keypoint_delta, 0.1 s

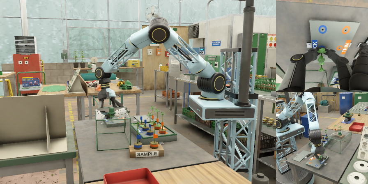R -186 401 1495, 14 98 -16, 95 -9 30, 0, tips 0 -14 175, 30 119 162, 0 9 178, -30 119 162. Base. Camera 451, 0 16 99, 100 1 0

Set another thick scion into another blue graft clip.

R500474500t500504498i500492506m500494498r500493506 B500500500
